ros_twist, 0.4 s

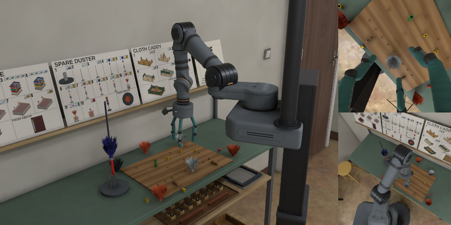R 446 -114 180, 3 3 -100, 94 -33 2, 99. Base. Camera -136 1270 888, 40 -85 -35, -91 -41 -4

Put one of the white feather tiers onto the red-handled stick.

twist: {linear: {x: -0.117, y: -0.077, z: -0.076}, angular: {x: 0.32, y: -0.30, z: 0.47}}
gripper: {position: 0.099}
cmd_vel: {linear: {x: 0.000, y: 0.000}, angular: {z: 0.000}}
